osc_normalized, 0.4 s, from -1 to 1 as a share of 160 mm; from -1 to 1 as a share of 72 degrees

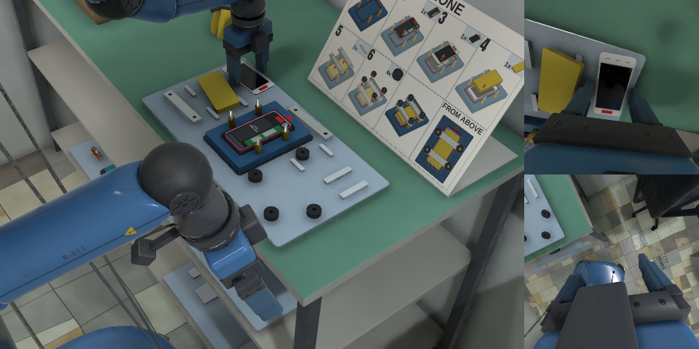R 369 -149 1025, 36 9 -93, 28 -96 2, 94. L 416 511 846, 0 0 -100, 82 57 0, 63. Base. Camera 324 -647 1723, 8 69 -72, 100 -10 1

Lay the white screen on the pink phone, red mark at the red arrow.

[0.000, 0.000, 0.000, 0.000, 0.000, 0.000, -1.00, -0.001, -0.001, -0.007, -0.001, 0.002, 0.000, -0.01, 0.000, 0.000, 0.000]
